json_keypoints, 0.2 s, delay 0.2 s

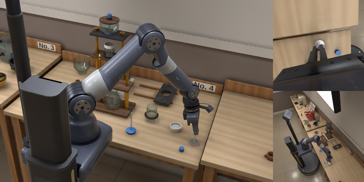R 366 -436 813, 3 -26 -97, -99 -14 1, 11. Base. Camera -970 -592 1878, 79 27 -55, 35 -94 4
{"arm": {"points": [362.7, -405.4, 929.2, 381.5, -434.0, 813.1, 350.9, -438.3, 813.3]}, "base": [0.0, 0.0, 0.000]}

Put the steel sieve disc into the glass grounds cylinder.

{"arm": {"points": [366.7, -390.0, 966.9, 384.2, -418.3, 850.8, 357.7, -422.8, 851.0]}, "base": [0.0, -0.3, 0.000]}
